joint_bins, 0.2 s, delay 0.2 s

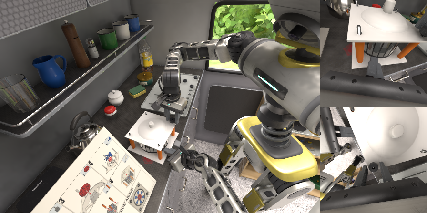R joints 62 53 -70 129 75 -98 26, 330 -181 971, 0 0 -100, 73 -69 0, 35. L joints 48 27 -95 108 -4 -36 60, 379 -90 880, 48 -72 -51, -83 -55 -1, 0. Torso joints 478. Base. Camera 441 306 1491, -10 -74 -66, -98 20 -8

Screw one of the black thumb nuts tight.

132 129 124 128 130 131 45 81 128 128 128 128 128 128 128 0 128 128 128 128
